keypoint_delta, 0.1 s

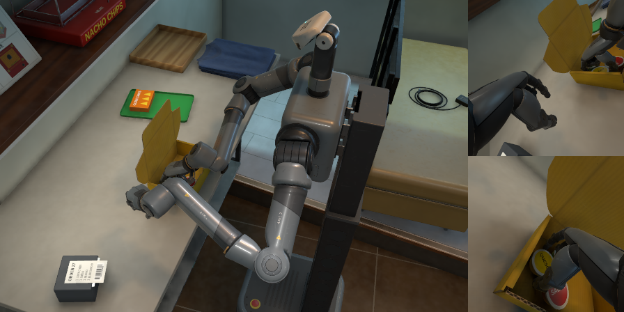R -185 1298 1150, 0 100 0, -94 0 34, 44, tips 16 5 124, 27 87 125, 6 44 75, -13 40 66. L -260 1167 945, -12 98 14, 61 18 -77, 24, tips 17 -18 124, 26 -74 125, 6 -44 75, -13 -41 67. Base. Camera 2205, 2 70 71, 100 -2 0

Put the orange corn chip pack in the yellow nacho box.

R500492500505500498494500502t501493500i501506500m500500500r500501500 L500500500497499504503501497t500500500i500500500m500500500r500500500 B500500500
